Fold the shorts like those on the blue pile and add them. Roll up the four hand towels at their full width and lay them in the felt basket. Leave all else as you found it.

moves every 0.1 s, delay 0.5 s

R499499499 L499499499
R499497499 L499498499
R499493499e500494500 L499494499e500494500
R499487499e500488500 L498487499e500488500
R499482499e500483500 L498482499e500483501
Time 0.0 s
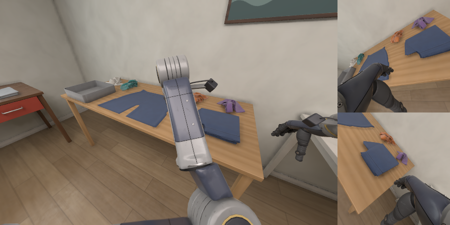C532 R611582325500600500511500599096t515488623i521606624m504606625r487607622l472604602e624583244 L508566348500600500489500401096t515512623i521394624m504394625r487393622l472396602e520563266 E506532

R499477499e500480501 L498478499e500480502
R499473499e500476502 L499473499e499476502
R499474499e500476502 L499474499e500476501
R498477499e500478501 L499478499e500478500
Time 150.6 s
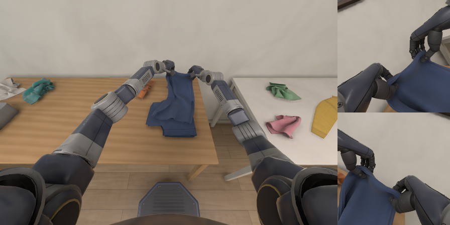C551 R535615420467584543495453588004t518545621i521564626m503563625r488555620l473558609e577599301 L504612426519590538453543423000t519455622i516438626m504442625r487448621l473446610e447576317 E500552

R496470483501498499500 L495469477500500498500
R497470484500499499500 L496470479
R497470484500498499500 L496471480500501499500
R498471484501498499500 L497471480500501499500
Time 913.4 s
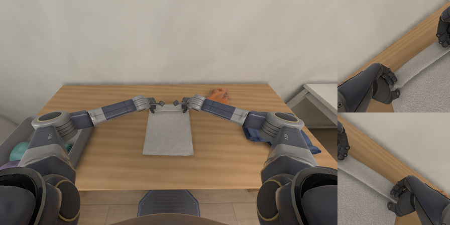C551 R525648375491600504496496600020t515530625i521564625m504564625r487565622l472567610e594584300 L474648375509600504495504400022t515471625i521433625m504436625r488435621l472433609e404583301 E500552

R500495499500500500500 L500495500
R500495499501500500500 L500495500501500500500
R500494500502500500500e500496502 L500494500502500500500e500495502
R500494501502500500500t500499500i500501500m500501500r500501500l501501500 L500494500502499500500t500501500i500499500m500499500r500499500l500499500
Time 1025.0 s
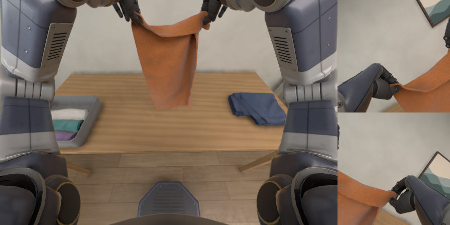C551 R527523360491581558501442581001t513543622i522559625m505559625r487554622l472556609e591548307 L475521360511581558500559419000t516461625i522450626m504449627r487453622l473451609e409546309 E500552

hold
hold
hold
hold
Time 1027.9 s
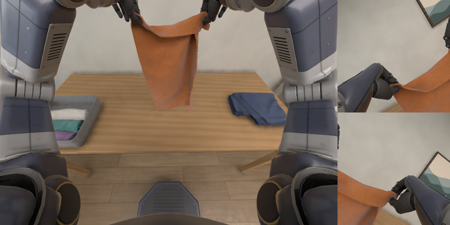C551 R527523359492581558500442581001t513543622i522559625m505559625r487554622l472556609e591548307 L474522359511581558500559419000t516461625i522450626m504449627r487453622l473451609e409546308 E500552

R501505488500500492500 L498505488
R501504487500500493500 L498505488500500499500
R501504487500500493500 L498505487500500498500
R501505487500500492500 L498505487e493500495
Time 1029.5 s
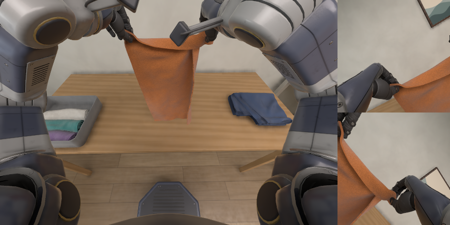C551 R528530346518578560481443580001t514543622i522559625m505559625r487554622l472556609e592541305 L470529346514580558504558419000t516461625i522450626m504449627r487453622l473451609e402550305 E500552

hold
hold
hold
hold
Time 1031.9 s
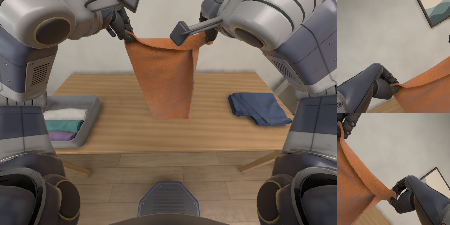C551 R528530346518578560481443580001t514543622i522559625m505559625r487554622l472556609e592541305 L470529346514580558504558419000t516461625i522450626m504449627r487453622l473451609e402550305 E500552

R503500498494487506500 Le494492494
R504500498494487506500 L501500497500500501500
R503499499495487507500 L500501497500500501500
R502499499495487507500e507521496 L500501498500500501500e496497497
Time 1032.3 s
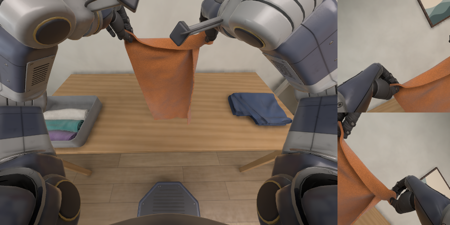C551 R527530346517578560480443580001t514543622i522559625m505559625r487554622l472556609e592541305 L470529346514580558504558419000t516461625i522450626m504449627r487453622l473451609e402550305 E500552

R502500499495487506500 L499501498500500502500e498498498
R502500499495487506500 Le498500499
R502500499494487506500 L500500497
R502500499494488506500 L500500498500500501500
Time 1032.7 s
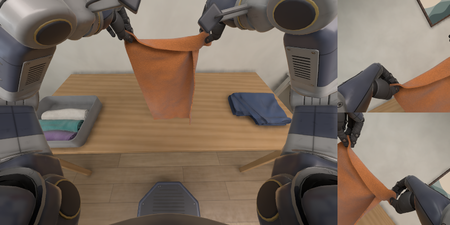C551 R527531346498584554469448580001t514543622i522559625m505559625r487554622l472556609e595550305 L470529346513580558503558419000t516461625i522450626m504449627r487453622l473451609e400547303 E500552

R502500499495488506500 L500500498
R502500499495488506500 L500500498501500501500
R501500499497492504500
L500500498500500501500
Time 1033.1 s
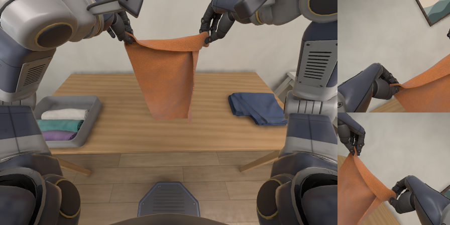C551 R528531345480587545458451577001t515543622i522559625m505559625r487554622l472556609e598559303 L470530345512581558502558419000t516461625i522450626m504449627r487453622l473451609e400546302 E500552

R500499498
hold
hold
hold
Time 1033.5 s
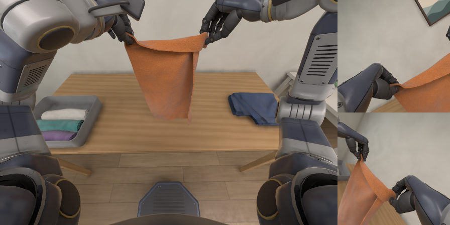C551 R528531345466588533449453572001t515543622i522560625m505558625r487554622l472556609e596566304 L471530345511580559501559419000t516461625i522450626m504449627r487453622l473451609e400546302 E500552

hold
hold
hold
hold
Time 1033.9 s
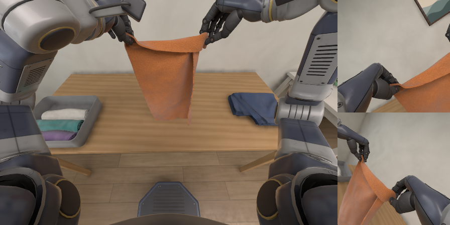C551 R528531345465588533449453572001t515543622i522560625m505558625r487554622l472556609e596567304 L471530345510580558501559419000t516461625i522450626m504449627r487453622l473451609e400546302 E500552

hold
hold
hold
hold
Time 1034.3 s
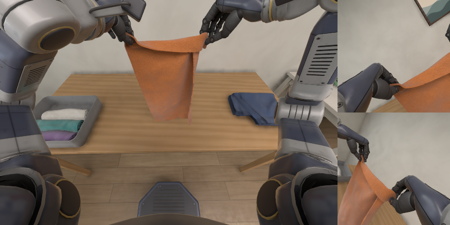C551 R528531345465588533449453572001t515543622i522560625m505558625r487554622l472556609e596567304 L471530345510581558501559419000t516461625i522450626m504449627r487453622l473451609e400546302 E500552

hold
hold
hold
hold
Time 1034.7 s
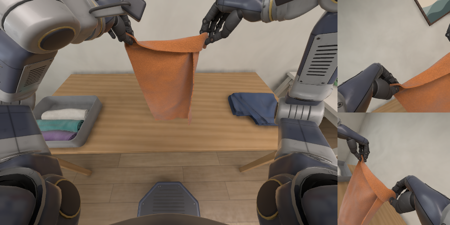C551 R528531345465588533449453572001t515543622i522560625m505558625r487554622l472556609e596567304 L471530345510581558501559419000t516461625i522450626m504449627r487453622l473451609e400546302 E500552

hold
hold
hold
R500504498501504501500 L499501498
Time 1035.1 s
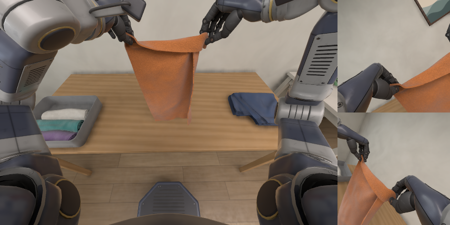C551 R528531345465588533449453572001t515543622i522560625m505558625r487554622l472556609e596567304 L471530345510581558501559419000t516461625i522450626m504449627r487453622l473451609e400546302 E500552

R500509497502509501500 L499503498
R499511496502511501500 L500504498
R499510496502511501500 L500504497
R499510496503511501500 L500504497
R499511497503510501500 L500504498
R499511497502510501500 L500504498
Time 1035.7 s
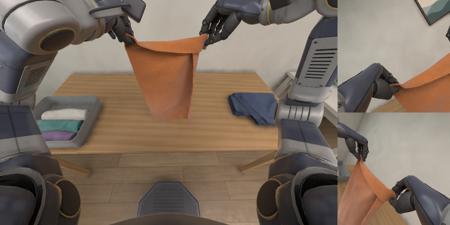C551 R528533345466587535452452574001t515543622i522560625m505559625r487554622l472556609e597567303 L471531345510581558501559419000t516461625i522450626m504449627r487453622l473451609e400546302 E500552

R499511497502511501500 L500504497
R499511496503511501500 L500504497
R499510496503510501500 L500504497
R500506497501506501500e502500499
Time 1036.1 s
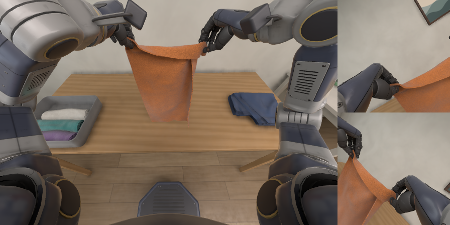C551 R528538344471585544466448579001t514543622i522559625m505559625r487554622l472556609e598570302 L471533344510581558501559419000t516461625i522450626m504449627r487453622l473451609e399547302 E500552

hold
R500499499 L500499499
hold
hold
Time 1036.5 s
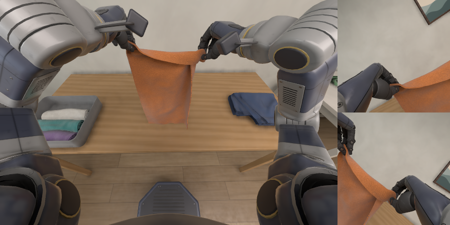C551 R527543344477583551480445581001t514544622i522559625m505559625r487554622l472556609e598572301 L471535344510580559501559419000t516461625i522450626m504449627r487453622l473451609e399549302 E500552

hold
hold
hold
hold
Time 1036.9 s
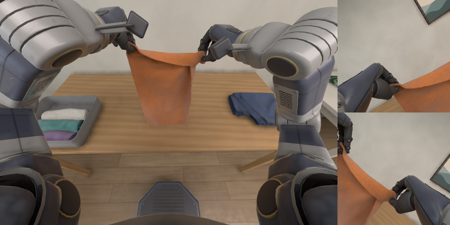C551 R527544344478583552483444581001t514544622i522559625m505559625r487554622l472556609e598571301 L471535344510581558501559419000t516461625i522450626m504449627r487453622l473451609e399549302 E500552

hold
hold
hold
hold
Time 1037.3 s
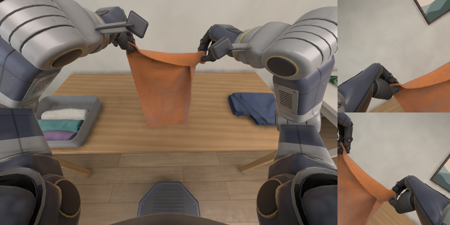C551 R527544344478583552483444581001t514544622i522559625m505559625r487554622l472556609e598571301 L471535344510581558501559419000t516461625i522450626m504449627r487453622l473451609e399549302 E500552

hold
hold
hold
hold
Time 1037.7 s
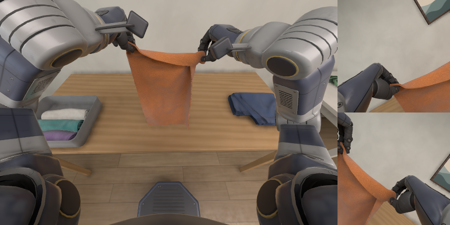C551 R527544344478583552483444581001t514544622i522559625m505559625r487554622l472556609e598571301 L471535344510581558501559419000t516461625i522450626m504449627r487453622l473451609e399549302 E500552

hold
hold
hold
hold
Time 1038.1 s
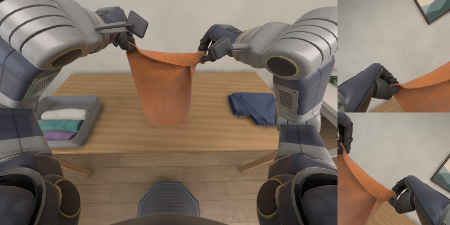C551 R527544344478583552483444581001t514544622i522559625m505559625r487554622l472556609e598571301 L471535344510581558501559419000t516461625i522450626m504449627r487453622l473451609e399549302 E500552

hold
hold
hold
hold
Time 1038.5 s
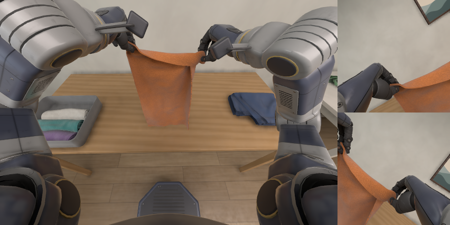C551 R527544344478583552483444581001t514544622i522559625m505559625r487554622l472556609e598571301 L471535344510581558501559419000t516461625i522450626m504449627r487453622l473451609e399549302 E500552

hold
R502502495501501500500 L502502495e499496498
R503505491502502501500 L504504491e498493497
R504507490503503501500 L504503489e496490495
R504507491 L503503491e496492495
R500507497501502500500 L500506498e496500496
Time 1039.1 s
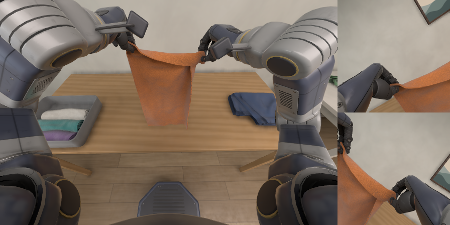C551 R527544344478583552483444581001t514544622i522559625m505559625r487554622l472556609e598571301 L471535344510581558501559419000t516461625i522450626m504449627r487453622l473451609e399549302 E500552

R496507505 L496507505
R493507509500501500500 L493508509
R493507509500501500500 L493507509
R494506508500501500500 L495506508
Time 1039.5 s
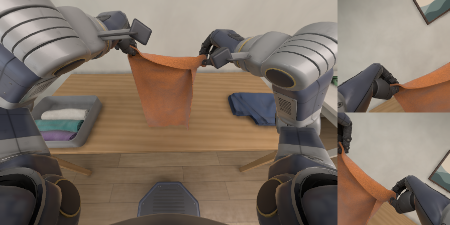C551 R529546341479581555486442580001t514544622i522559625m505559625r487554622l472556609e599573300 L472536341510580559501559419000t516461625i522450626m504449627r487453622l473451609e398546301 E500552

R496505508500501500500 L495505508
R496504509 L495504509
R495504510501501500500 L495504510
R495504509 L495504509
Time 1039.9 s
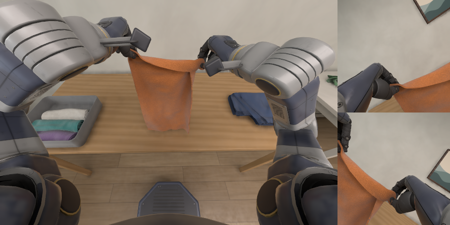C551 R527549343480581556487442580001t514544622i522559625m505559625r487554622l472556609e599576300 L471540343510581558501559419000t516461625i522450626m504449627r487453622l473451609e396548299 E500552

R495505509500501500500 L495504509
R497505510 L496505510
R498506510500501500500 L497506510e500513501
R498507510e501505498 L498507510
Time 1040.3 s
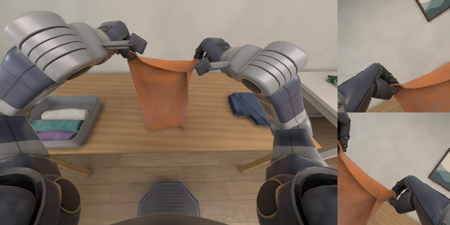C551 R525552347481581556488442580001t514544622i522559625m505559625r487554622l472556609e597578301 L469542347510581558501559419000t516461625i522450626m504449627r487453622l473451609e394552298 E500552

R498507511 L498507511
R498507511501501500500 L497507511
R498508510 L498508510
R499508510500501501500 L499509511
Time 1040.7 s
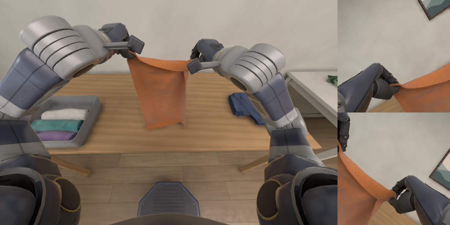C551 R523554352482581556489442581001t514544622i522559625m505559625r487554622l472556609e595579301 L467544352510581558501559419000t516461625i522450626m504449627r487453622l473451609e393556297 E500552

R500510511 L500509511
R501510511500501500500 L501510511
R502510511 L501510511
R501510511 L501510511
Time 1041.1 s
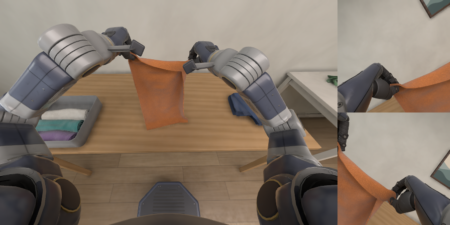C551 R522558358483581557490441581001t514544622i522559625m505559625r487554622l472556609e595581301 L466548357510581558501559419000t516461625i522450626m504449627r487453622l473451609e392561297 E500552

R501509510501501500500 L501509510
R501505506 L501505505
R500501501
hold
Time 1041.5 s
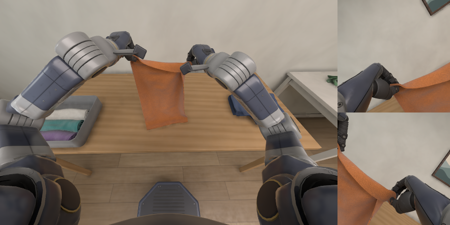C551 R522562363483581556492442581001t514544622i522559625m505559625r487554622l472556609e594585300 L466553363510581558501559419000t516461625i522450626m504449627r487453622l473451609e393565297 E500552

L500499498
hold
hold
R501499499
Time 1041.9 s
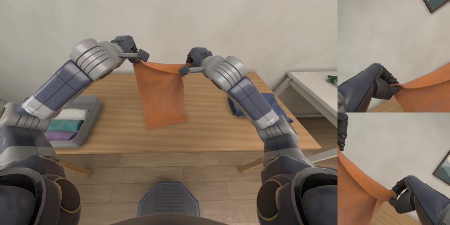C551 R522566367484581557492441581001t514544622i522559625m505559625r487554622l472556609e593588299 L466556367510581558501558419000t516461625i522450626m504449627r487453622l473451609e394568297 E500552

R502499498
hold
hold
hold
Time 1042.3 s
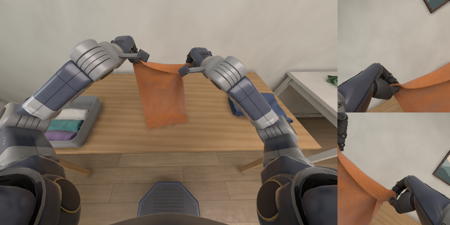C551 R522566367484580557492441580001t514544622i522559625m505559625r487554622l472556609e593588299 L466556367510581558501559419000t516461625i522450626m504449627r487453622l473451609e394568297 E500552

hold
hold
hold
hold
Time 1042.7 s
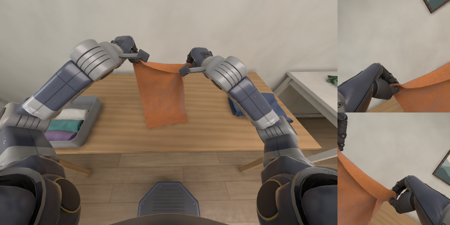C551 R523566367484580557492441580001t514544622i522559625m505559625r487554622l472556609e594588298 L466556367510581558501559419000t516461625i522450626m504449627r487453622l473451609e394568297 E500552

hold
hold
hold
hold
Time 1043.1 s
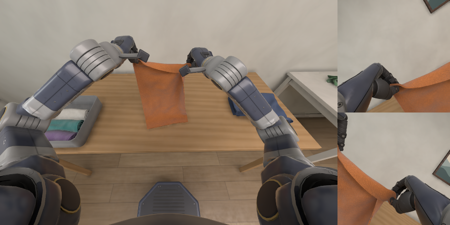C551 R523566367484580557492441580001t514544622i522559625m505559625r487554622l472556609e594588298 L466556367510581558501559419000t516461625i522450626m504449627r487453622l473451609e394568297 E500552

R499504505500498500500e502500498 L499503502500497500500
R498508512500496500500 L499507505500495500500
R498510514500496500500 L499510506500494500500
R498510513500496501500 L498510506500494500500
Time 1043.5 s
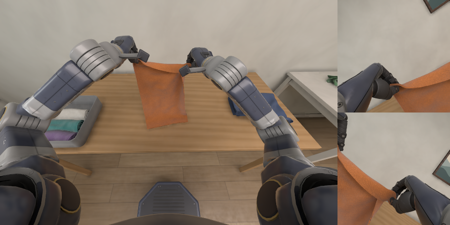C551 R523566367484580557492441580001t514544622i522559625m505559625r487554622l472556609e594588299 L466556367510581558501559419000t516461625i522450626m504449627r487453622l473451609e394568297 E500552

R498510513500495501500 L498509505500494500500
R498510513500495500500 L498509505500493500500
R498509513501496500500 L498509506500493500500e507500506
R498510513501496500500 L499510506500494500500e506500505
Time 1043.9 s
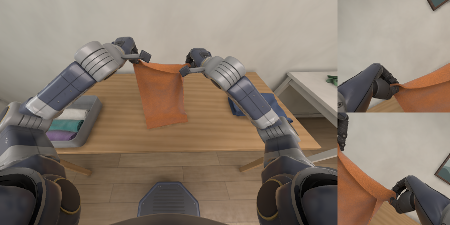C551 R522568370482581557490441580001t514544622i522559625m505559625r487554622l472556609e594589298 L466558369508581559504559419000t516461625i522450626m504449627r487453622l473451609e395568298 E500552

R498512514 L498511508e502503501
R497513514 L497512510
R496513513 L496513511
R496513513 L495513511
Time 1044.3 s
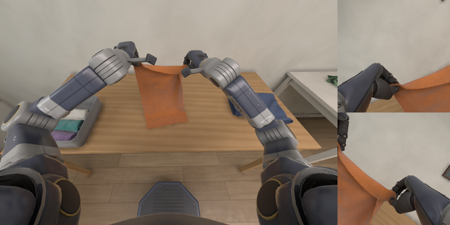C551 R521573376478581555484442580001t514544622i522559625m505559625r487554622l472556609e594591296 L464563372502581559512559420000t516461625i522450626m504449627r487453622l473451609e397570300 E500552

R496514514 L496513511
R497514514 L497513511
R497514514e496500504 L497513511
R497513514e496499504 L497513511
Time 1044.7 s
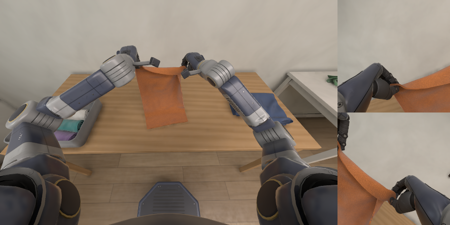C551 R520578383476581554481441579001t514544622i522559625m505559625r487554622l472556609e593593296 L463568376499581559516558420000t516461625i522450626m504449627r487453622l473451609e398571301 E500552

R497513514500500500500e493501504 L497513511
R496513513 L496513511
R496514513 L496514511e501505499
R497514514 L497513511e502504500
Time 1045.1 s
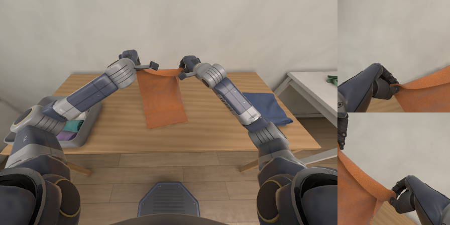C551 R518585390476581554481441579001t514544622i522559625m505559625r487554622l472556609e590595297 L462574381499581559516558420000t516461625i522450626m504449627r487453622l473451609e398575300 E500552

R497514514 L497512511e504505501
R497512513 L497512510e503506500
R498507507 L498507506e501503500
hold
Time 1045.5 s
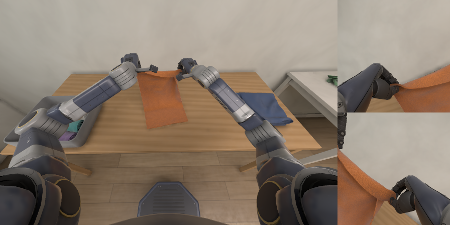C551 R516591396476581554481442579001t514544622i522559625m505559625r487554622l472556609e587595298 L460580387499581559516558420000t516461625i522450626m504449627r487453622l473451609e399578299 E500552

L500499498
hold
hold
hold
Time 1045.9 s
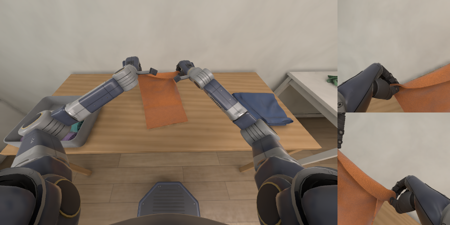C551 R515597403476581554481442579001t514544622i522559625m505559625r487554622l472556609e584596300 L459586392499581559516558420000t516461625i522450626m504449627r487453622l473451609e399581298 E500552

R501500498 L501499498 B501499501
R502500496 L501499496 B503499502
R503499494 L502499495 B504499503
R502499494500501500500 L502499496 B505498503
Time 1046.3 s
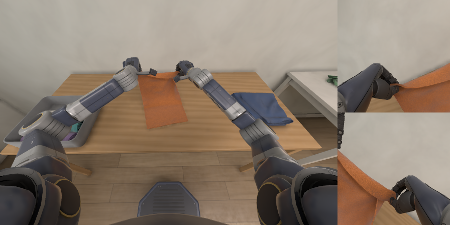C551 R515597403476581554481441579001t514544622i522559625m505559625r487554622l472556609e584596300 L459587393499581559516559421000t516461625i522450626m504449627r487453622l473451609e399581298 E500552

R502499493 L502499495500501500500 B506497504
R504499491500501500500 L503499493 B508497504
R504499490500501500500 L503499492500501500500 B509497505
R504500489500501500500 L503500491500501500500 B509496506
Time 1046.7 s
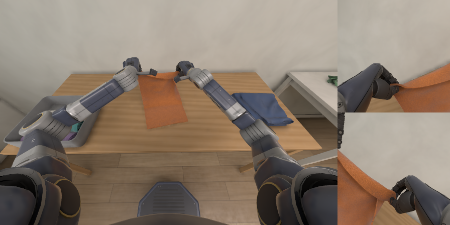C551 R515598403476581554481441579001t514544622i522559625m505559625r487554622l472556609e584596300 L459587392499581559516559421000t516461625i522450626m504449627r487453622l473451609e399581299 E500552

R503500488500501500500 L503500490500501500500 B510496507
R504499487500502500500 L504499489500502500500 B511496507
R504499486 L504499490 B512495507
R505499486500501500500 L504500489500501500500e497499498 B512495508
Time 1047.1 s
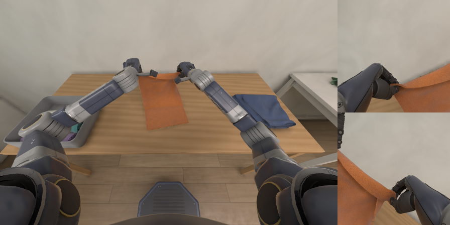C551 R516597400477581555482441579001t514544622i522559625m505559625r487554622l472556609e585598298 L460587390500581559515559420000t516461625i522450626m504449627r487453622l473451609e399581298 E500552

R506500485500502500500 L505499488500502500500 B513495509
R505500484500502500500 L504498487500502500500 B514495509
R504499484500502500500 L503499487500502500500 B515494509
R504500484e504505492 L504500487 B515494510
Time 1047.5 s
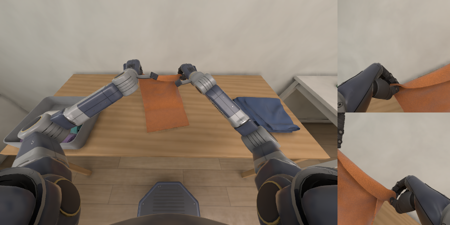C551 R517598395478581555484441579001t514544622i522559625m505559625r487554622l472556609e586601295 L461587386501580559514559420000t516461625i522450626m504449627r487453622l473451609e398582297 E500552

R505500483500502500500e505505491 L504500487500502500500 B515494510
R506499482500502500500 L505499486 B515494510
R504499482500502500500 L504499486500502500500 B515494510
R504500482 L504499486500502501500 B515494510
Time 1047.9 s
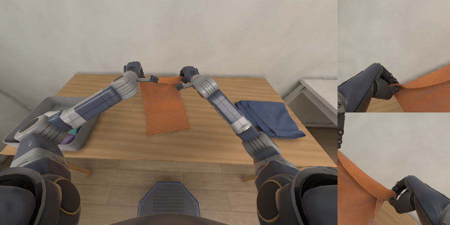C551 R520598389479580556486441580001t514544622i522559625m505559625r487554622l472556609e587605291 L463587382503580559512559420000t516461625i522450626m504449627r487453622l473451609e397582295 E500552

R504499482500502500500 L504499486500502500500 B516494510
R504499483500502500500 L504500486500502500500e497499497 B516494510
R504500484500502500500 L503500487500502500500 B515494509
R504500483500502500500 L503499487500502500500 B515494509
